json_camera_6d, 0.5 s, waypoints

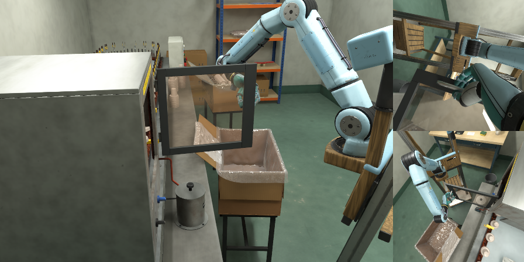R 196 -100 1268, -24 82 -53, 96 10 -27, 14, tips 14 32 123, 21 61 125, 4 61 124, -13 60 121, -26 62 109. Camera 1574, -2 -91 -41
{"arm": {"position": [0.196, -0.100, 1.268], "rotation": [0.169, 0.568, 0.805, 0.957, 0.101, -0.272], "gripper": 0.014, "thumb": [0.014, 0.032, 0.123], "index": [0.021, 0.061, 0.125], "middle": [0.004, 0.061, 0.124], "ring": [-0.013, 0.060, 0.121], "little": [-0.026, 0.062, 0.109]}}

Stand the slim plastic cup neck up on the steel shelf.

{"arm": {"position": [0.195, -0.100, 1.269], "rotation": [0.170, 0.567, 0.806, 0.957, 0.102, -0.273], "gripper": 0.042, "thumb": [0.015, 0.018, 0.124], "index": [0.021, 0.076, 0.125], "middle": [0.004, 0.075, 0.125], "ring": [-0.012, 0.076, 0.122], "little": [-0.028, 0.078, 0.109]}}
